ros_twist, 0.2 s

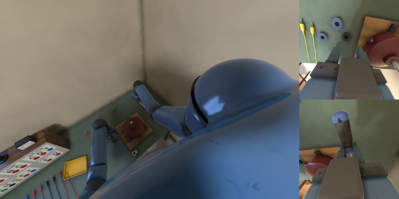R 596 -321 103, 7 4 -100, 8 -100 -3, 26. L 463 23 107, -1 -3 -100, -1 -100 3, 52. Base. Camera 88 -44 960, 44 -35 -83, -62 -78 0

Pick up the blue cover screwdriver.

right_twist: {linear: {x: -0.083, y: 0.035, z: 0.072}, angular: {x: 0.28, y: -0.58, z: 0.55}}
right_gripper: {position: 0.017}
left_twist: {linear: {x: 0.020, y: -0.088, z: 0.095}, angular: {x: -0.29, y: 0.09, z: -0.31}}
left_gripper: {position: 0.052}
cmd_vel: {linear: {x: 0.000, y: 0.000}, angular: {z: 0.00}}
